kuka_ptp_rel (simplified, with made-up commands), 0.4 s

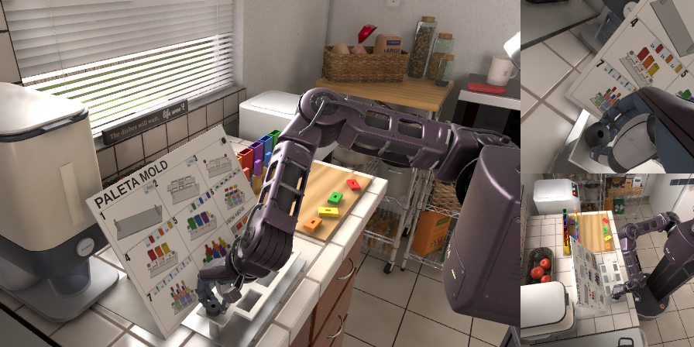R joints 104 -1 -121 96 66 -75 123, 499 70 78, 0 0 -100, 95 -32 -1, 17, tips 12 24 104, 20 57 105, 4 49 104, -9 36 47, -18 35 43. Torso joints 729. Base. Camera 292 555 643, 23 -85 -48, -96 -28 3

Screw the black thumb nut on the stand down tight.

PTP_REL {A1 0.24, A2 -0.07, A3 -0.21, A4 0.11, A5 0.16, A6 0.21, A7 0.16}
GRIP(35.1)
SET_thumb({thumb_x -1.3, thumb_y -19.3, thumb_z 2.2})
SET_index({index_x 0.3, index_y 15.4, index_z 1.2})
SET_middle({middle_x -0.1, middle_y 15.8, middle_z 2.1})
SET_ring({ring_x 0.1, ring_y -1.2, ring_z 3.3})
SET_little({little_x -0.3, little_y 0.0, little_z 2.0})
